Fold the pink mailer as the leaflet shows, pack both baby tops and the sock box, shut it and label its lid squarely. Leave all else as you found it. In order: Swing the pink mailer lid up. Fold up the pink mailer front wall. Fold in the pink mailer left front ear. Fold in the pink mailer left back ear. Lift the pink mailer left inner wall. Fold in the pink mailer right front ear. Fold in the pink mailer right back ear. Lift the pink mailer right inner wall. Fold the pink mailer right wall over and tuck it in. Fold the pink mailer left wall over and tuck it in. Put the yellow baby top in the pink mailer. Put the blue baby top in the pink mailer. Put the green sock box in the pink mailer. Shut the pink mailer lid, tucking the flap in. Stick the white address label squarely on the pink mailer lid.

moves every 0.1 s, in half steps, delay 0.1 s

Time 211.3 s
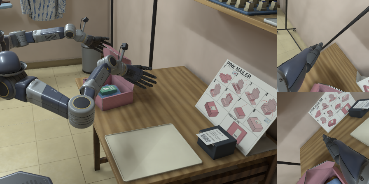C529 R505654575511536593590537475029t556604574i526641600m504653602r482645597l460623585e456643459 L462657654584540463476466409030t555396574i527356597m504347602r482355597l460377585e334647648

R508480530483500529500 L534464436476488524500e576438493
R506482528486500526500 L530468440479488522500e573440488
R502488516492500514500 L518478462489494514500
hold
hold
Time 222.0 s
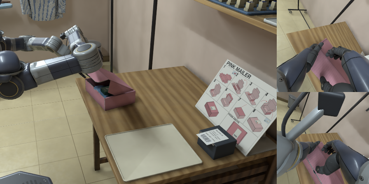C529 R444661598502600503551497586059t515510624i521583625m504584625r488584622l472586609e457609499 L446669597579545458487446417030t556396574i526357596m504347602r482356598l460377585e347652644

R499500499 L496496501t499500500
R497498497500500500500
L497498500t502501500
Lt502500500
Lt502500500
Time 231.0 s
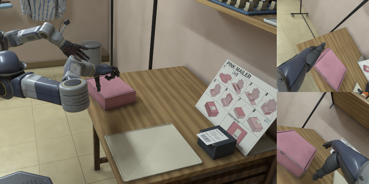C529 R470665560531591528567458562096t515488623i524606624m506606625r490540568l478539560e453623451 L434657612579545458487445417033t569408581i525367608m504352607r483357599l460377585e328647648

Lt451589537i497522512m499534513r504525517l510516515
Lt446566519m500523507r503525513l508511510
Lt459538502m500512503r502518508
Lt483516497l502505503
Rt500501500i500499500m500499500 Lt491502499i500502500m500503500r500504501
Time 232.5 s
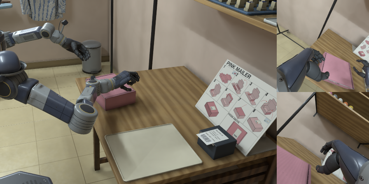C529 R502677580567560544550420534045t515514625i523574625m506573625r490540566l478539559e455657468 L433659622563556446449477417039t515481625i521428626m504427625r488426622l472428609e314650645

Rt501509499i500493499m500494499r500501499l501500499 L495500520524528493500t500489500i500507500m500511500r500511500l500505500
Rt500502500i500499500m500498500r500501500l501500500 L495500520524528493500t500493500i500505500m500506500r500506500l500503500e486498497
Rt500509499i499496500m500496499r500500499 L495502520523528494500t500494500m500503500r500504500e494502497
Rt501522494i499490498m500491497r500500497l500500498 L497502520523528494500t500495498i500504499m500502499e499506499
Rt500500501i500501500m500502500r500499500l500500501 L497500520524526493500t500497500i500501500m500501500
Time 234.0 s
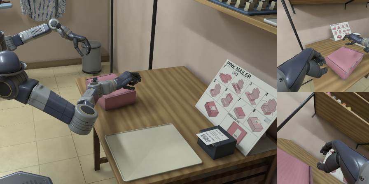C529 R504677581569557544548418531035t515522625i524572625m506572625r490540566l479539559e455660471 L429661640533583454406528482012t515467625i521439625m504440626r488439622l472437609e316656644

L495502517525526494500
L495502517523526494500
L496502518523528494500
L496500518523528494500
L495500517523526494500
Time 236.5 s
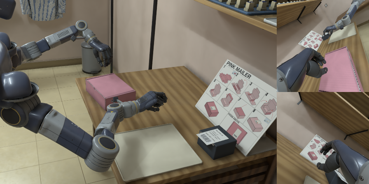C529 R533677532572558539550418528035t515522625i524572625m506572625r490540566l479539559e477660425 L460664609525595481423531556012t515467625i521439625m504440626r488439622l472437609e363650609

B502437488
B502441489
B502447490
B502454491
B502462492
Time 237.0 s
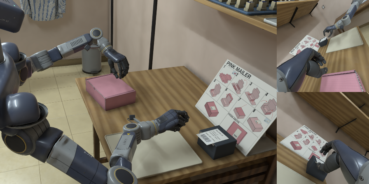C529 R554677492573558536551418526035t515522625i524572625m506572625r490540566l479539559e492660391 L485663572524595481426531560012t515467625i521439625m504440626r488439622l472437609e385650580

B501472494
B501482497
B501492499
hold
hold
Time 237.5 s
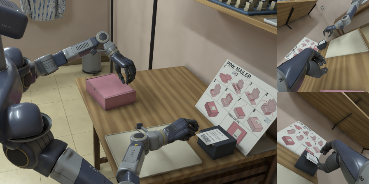C529 R560677480574557535552418525035t515522625i524572625m506572625r490540566l479539559e497660378 L492663561523595480427531561012t515467625i521439625m504440626r488439622l472437609e395650568

hold
hold
hold
hold
hold
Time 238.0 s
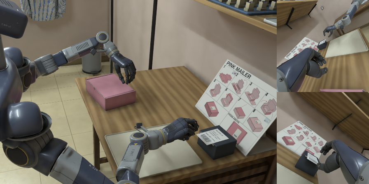C529 R560677480574558535552418525035t515522625i524572625m506572625r490540566l479539559e497660378 L492663562523595480427531561012t515467625i521439625m504440626r488439622l472437609e395650568

R516522507504502493500
R531544514507504487500
R537554516508506486500e496536547
R537548516507504487500
R533530515503502491500
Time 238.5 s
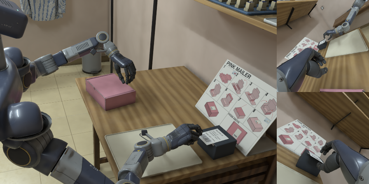C529 R567686484580549535545413520035t515522625i524572625m506572625r490540566l479539559e496666384 L492664562523595480427531561012t515467625i521439625m504440626r488439622l472437609e395650568

R530508512
R528500511
R527500509
R516498504
R503498500
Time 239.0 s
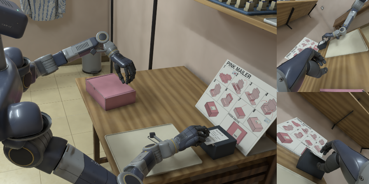C529 R575689487581547535543412519035t515522625i524572625m506572625r490540566l479539559e497667392 L492664562523595480427531561012t515467625i521439625m504440626r488439622l472437609e395650568

R499498499
hold
Rt500506500i500497500m500496500
Ri500496500m500495500
Rt500506500m500495500
Rt500506500i500496501m500495500
Rt500505500i500496501m500495500
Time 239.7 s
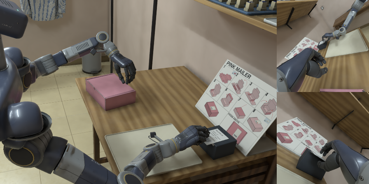C529 R575688488581547535543412519024t515528625i524568625m506566625r490540566l479539559e498667393 L492664562523595480427531561012t515467625i521439625m504440626r488439622l472437609e395650568

Rt499505500i500495500m500495500
Rt499505500i500493500m500495500
Rt500505500i500493500m500495500
Rt500506500i500493500m500495500
Rt500506500i500493500m500495500
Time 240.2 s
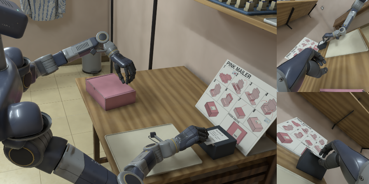C529 R575688488581547535543412519008t515536625i524559626m506558626r490540566l479539559e498667393 L492664562523595480427531561012t515467625i521439625m504440626r488439622l472437609e395650568

Rt500506500i500493500m500495500
Rt500505499i500494499m500494499
Rt501506498i499496498m500498499
Rt501511496i498495497m500497497r500500498l500500498
Rt501514495i498493497m499495497r500500497
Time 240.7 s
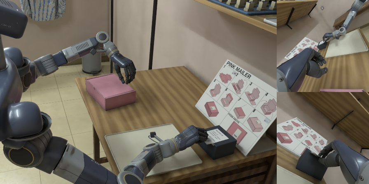C529 R575688487581547535543412519000t515540625i524555626m506555626r490540566l479539559e498667393 L492664562523595480427531561012t515467625i521439625m504440626r488439622l472437609e395650568

Rt501512496i498492497m499494497r500500497l501500497
Rt501510496r500500497
Rr500500497l501501498
Ri498491497r500500497l500500498
Rr500500497l500500498
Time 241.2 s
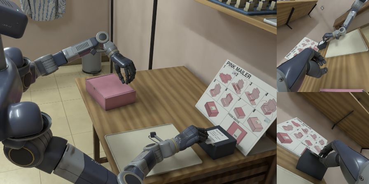C529 R575688488581547535543412519000t515542624i524555626m506555625r490540561l479540555e498667393 L492664562523595480427531561012t515467625i521439625m504440626r488439622l472437609e395650568

hold
Ri498492497r500501497l500501498
hold
hold
Rr499501499l500501498
hold
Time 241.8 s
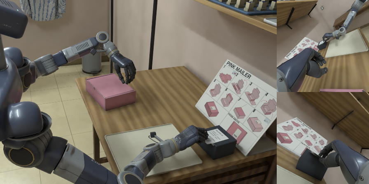C529 R575688488581547535543412519000t515542624i524554626m506555625r490541557l478541552e498667393 L492664562523595480427531561012t515467625i521439625m504440626r488439622l472437609e395650568

hold
Rr500502499
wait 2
R497490497
R496478496500500500500
R491462494503500494500
R486448492505500489500e504486490
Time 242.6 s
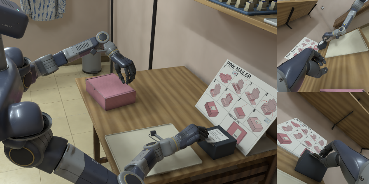C529 R575686488581547535543412519000t515543624i523553626m506554625r490543556l478541551e498666392 L492664562523595480427531561012t515467625i521439625m504440626r488439622l472437609e395650568

R487442493505500486500e506484491
R486442492507500484500e504490493
R471444486507500484500e500496483
R452448481507500484500e495500473
R436454483505500486500
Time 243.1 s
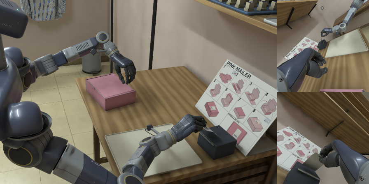C529 R569670485587533537530406513000t515542624i523553626m506554625r490543556l478541551e498664388 L492664562523595480427531561012t515467625i521439625m504440626r488439622l472437609e395650568

R429464493505500489500
R427480518
R426494542e499516533
R424500552e501516545
R423500554499498499500e498518551
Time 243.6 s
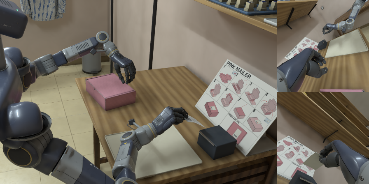C529 R550663489589526538524404510000t515542624i523553626m506554625r490543556l478541551e497667387 L492663562523595480427531561012t515467625i521439625m504440626r488439622l472437609e395650568

R423500551e497518552
R422498549e495516557
R423498551e492516562
R424498552e490514565
R424500549e487512565
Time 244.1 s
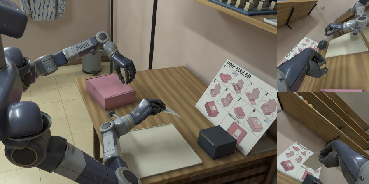C529 R529663504588526539524403511000t515542624i523553626m506554625r490543556l478541551e495672402 L492664562523595480427531561012t515467625i521439625m504440626r488439622l472437609e395650568

R424500549500498500500e485510567
R424498549e481508568
R424498549e476506571
R423498551e471504573
R423498551e469502573
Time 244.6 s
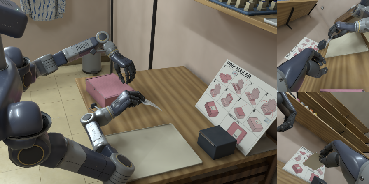C529 R510664517588526539524404512000t515542624i523553626m506554625r490543556l478541551e490675421 L492663562523595480427531561012t515467625i521439625m504440626r488439622l472437609e395650568

R424498549499498499500e466498570
R429498545e466496564
R455498526
hold
hold
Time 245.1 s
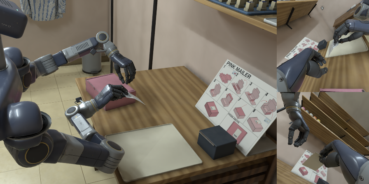C529 R491663529588526540523403513000t515542624i523553626m506554625r490543556l478541551e481674438 L491664562523595480427531561012t515467625i521439625m504440626r488439622l472437609e395650568

R500500497t501509497m500494496
B500501500
B501507502
B503518506
B505530511
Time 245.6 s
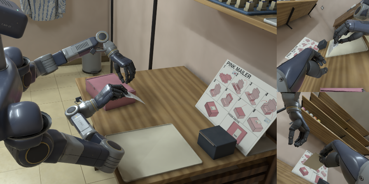C529 R491663530588526540523403512000t515542624i523553626m506554624r490543556l478541551e481674439 L491663563523595480427531561012t515467625i521439625m504440626r488439622l472437609e394650569

B507541514
B508549517
B508554519
B508555519
B508553518
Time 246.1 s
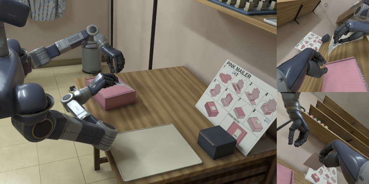C529 R477664562585526546522404514000t515542624i523553626m506554624r490543556l478541551e474674466 L475664595525595481423531556012t515467625i521439625m504440626r488439622l472437609e380650591

B508549517
B507541515
B505531511
B503519507
B501508503
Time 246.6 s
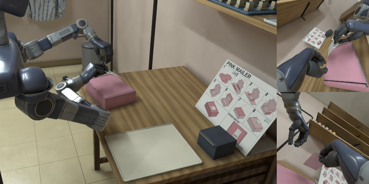C529 R463664589582526550521404515000t515542624i523553626m506554624r490543556l478541551e465674495 L459664622526595482420531551012t515467625i521439625m504440626r488439622l472437609e364650614

hold
Rm499495498
hold
hold
hold
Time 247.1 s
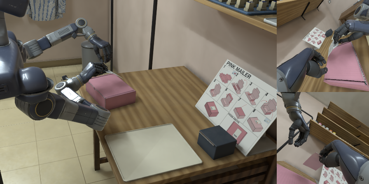C529 R463664589582526551521403515000t515542624i523553626m506554625r490543556l478541551e464674497 L459663621526595483420531551012t515467625i521439625m504440626r488439622l472437609e362650616

hold
hold
R503508497 L514506483
R503518500 L528514471
R503520500 L533518466
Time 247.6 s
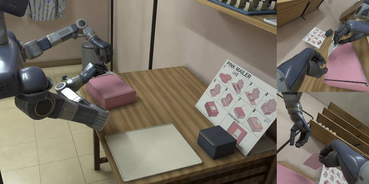C529 R463665589582526551521403515000t514542624i523553626m506554625r490543556l478541551e464675497 L461665620526595483420531551012t515467625i521439625m504440626r488439622l472437609e363651616

R503518500 L533518466
R503518500 L531518466
R504520499 L531516466e517506497
R504520499 L532516467501500499500e518502498
R503520497 L531516468
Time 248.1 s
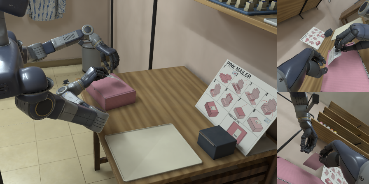C529 R464671590582526551521403515000t514542624i523553626m506554625r490543556l478541551e463677496 L470670612526595483420531551012t515467625i521439625m504440626r488439622l472437609e368654615

R500520497500500503500 L521512476
R497522497499500504500 L512504484
R494522494497502506500 L504500493
R493522493496502507500
R494522494492500511500
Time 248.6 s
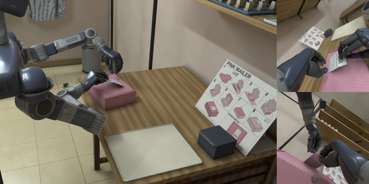C529 R464677590582530550525405517000t514542624i523553626m506554625r490543556l478541551e461679496 L475672608526595483420531551012t515467625i521439625m504440626r488439622l472437609e371655614

R496520496489498517500
R496520496485500521500e500502497
R496520496483500523500e499500499
R496510496490500516500
hold
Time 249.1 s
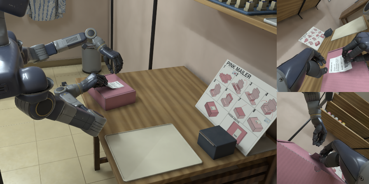C529 R462684589575549545540413528000t514542624i523553626m506554625r490543556l478541551e460680495 L475672608526595483420531551012t515467625i521439625m504440626r488439622l472437609e371655614

hold
hold
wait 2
R503498497
hold
hold
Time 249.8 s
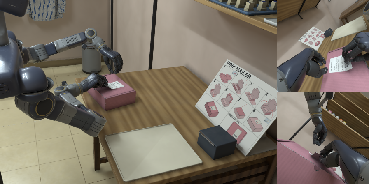C529 R463684589574550545541413528000t514542624i523553626m506554625r490543556l478541551e460681495 L475672608526595483420531551012t515467625i521439625m504440626r488439622l472437609e371655614

hold
R497498497500502500500 L510510484
R494498497 L518522470
R494498497500504500500 L522526466
R496498499 L522524466
R496498499501504499500t501508497i499493497 L522524466
